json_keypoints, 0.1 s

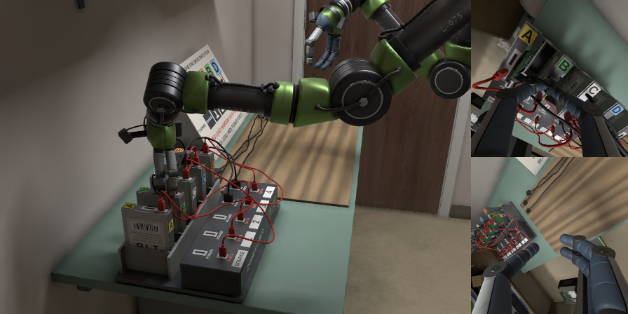R 469 -222 323, 27 27 -92, -52 -77 -38, 32, tips 0 -25 145, 12 24 146, -12 24 147. L 723 281 183, 4 3 -100, 55 -84 0, 15, tips 0 8 144, 12 -7 142, -12 -42 147. Base. Camera 315 1165 690, 24 -87 -43, -96 -26 -2
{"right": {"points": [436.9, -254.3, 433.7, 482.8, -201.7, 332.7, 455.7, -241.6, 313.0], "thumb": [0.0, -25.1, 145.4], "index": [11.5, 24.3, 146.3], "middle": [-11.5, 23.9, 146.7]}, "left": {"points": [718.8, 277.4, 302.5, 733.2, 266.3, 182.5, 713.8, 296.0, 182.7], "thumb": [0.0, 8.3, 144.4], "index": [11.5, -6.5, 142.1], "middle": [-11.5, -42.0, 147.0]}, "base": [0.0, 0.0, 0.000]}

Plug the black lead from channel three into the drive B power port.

{"right": {"points": [438.1, -254.7, 433.1, 483.9, -202.0, 332.1, 456.8, -241.8, 312.4], "thumb": [0.0, -25.2, 145.4], "index": [11.5, 23.6, 146.4], "middle": [-11.5, 24.4, 146.4]}, "left": {"points": [711.4, 277.8, 296.3, 727.7, 273.0, 177.1, 716.4, 290.3, 176.6], "thumb": [0.0, -7.0, 136.7], "index": [11.5, 18.6, 125.7], "middle": [-11.5, -42.3, 147.0]}, "base": [0.0, 0.1, 0.000]}
